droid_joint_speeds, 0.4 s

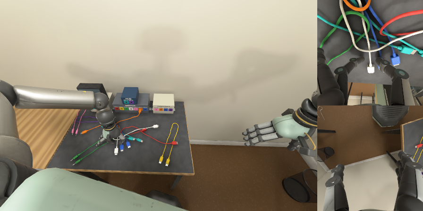R joints 144 58 -139 125 -74 20 59, 424 -329 276, 0 0 -100, 0 100 0, 126, tips 0 -75 145, 23 74 147, 0 74 147, -23 74 147. L joints 88 65 -120 114 -64 -7 -118, 365 343 21, -13 -4 -99, 25 -97 0, 26, tips 0 22 144, 23 -102 129, 0 -21 146, -23 -102 129. Torso joints 800. Base. Camera 130 21 703, 64 17 -75, 25 -97 0

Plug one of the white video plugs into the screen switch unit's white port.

[0.00, 0.00, 0.00, 0.01, 0.00, 0.00, 0.01, 0.00, 0.000, 0.000, 0.000, 0.000, 0.000, 0.000, 0.000, 0.000, 0.000, 0.000, 0.000, 0.000, -0.04, 0.10, -0.01, 0.18, 0.00, -0.11, 0.06, 0.79, 0.000, 0.000, 0.000, 0.000, 0.000, 0.000, 0.000, 0.000, 0.000, 0.000, 0.000, 0.000, 0.000, 0.000, 0.000, 0.000]
